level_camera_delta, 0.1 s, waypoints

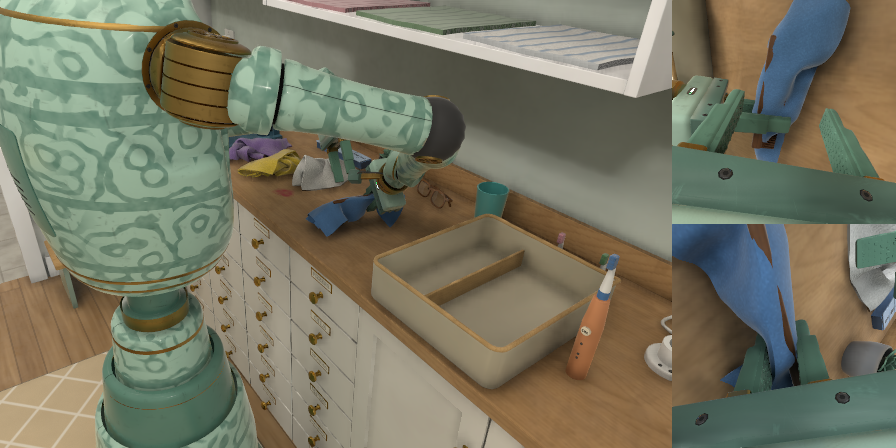R 96 551 1083, -28 73 63, -29 -68 67, 20. L 34 489 1104, 24 78 -57, -30 62 73, 70. Base. Camera 600, 2 49 87, 100 -3 0

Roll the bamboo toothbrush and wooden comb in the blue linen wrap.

R500497500495499498494 L500501500499500500500 B500500500
